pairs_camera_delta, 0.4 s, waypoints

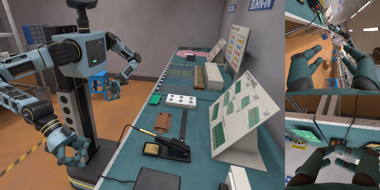R -193 218 505, 67 74 -6, 35 -23 91, 0, tips 1 1 133, 19 13 106, -19 13 106, -19 -12 106. L -191 -7 921, -17 44 -88, -35 -86 -37, 52, tips 19 34 131, 19 -34 131, -19 -34 131, -19 34 131. Base. Camera 523, -1 -90 -44

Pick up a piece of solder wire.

R: position x=+0 y=+0 z=+0 rotation rx=+0.0 ry=+0.0 rz=+0.0 thumb thumb_x=+0 thumb_y=+0 thumb_z=+0 index index_x=+0 index_y=+0 index_z=+1 middle middle_x=+0 middle_y=+0 middle_z=+0 ring ring_x=+0 ring_y=+0 ring_z=+0 | L: position x=+79 y=+11 z=+70 rotation rx=-4.4 ry=-38.0 rz=+1.4 grip=+1 thumb thumb_x=+0 thumb_y=+1 thumb_z=+0 index index_x=+0 index_y=+0 index_z=+0 middle middle_x=+0 middle_y=+0 middle_z=+0 ring ring_x=+0 ring_y=+0 ring_z=+0 | base forward=+0 left=+0 turn_left=+0.0
